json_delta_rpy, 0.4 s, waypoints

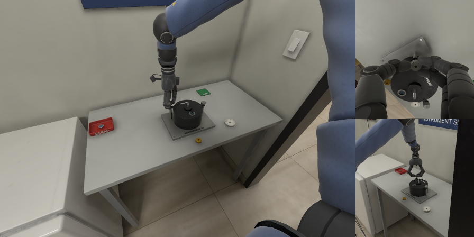R 730 -123 116, 0 0 -100, 92 -39 0, 13, tips 0 -19 158, 15 16 159, -15 17 160. Base. Head -13 43. Camera 137 -24 570, 71 -17 -68, -23 -97 0

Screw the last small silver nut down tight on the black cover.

{"arm": {"position": {"x": 0.0, "y": 0.1, "z": -11.1}, "rotation": {"roll": 0.0, "pitch": 0.1, "yaw": 0.0}, "grip": 0.00, "thumb": {"thumb_x": 0.0, "thumb_y": 6.9, "thumb_z": -3.1}, "index": {"index_x": 0.0, "index_y": -5.8, "index_z": -2.8}, "middle": {"middle_x": 0.0, "middle_y": -6.7, "middle_z": -2.9}}, "base": {"forward": 0.0, "left": 0.1, "turn_left": 0.0}}
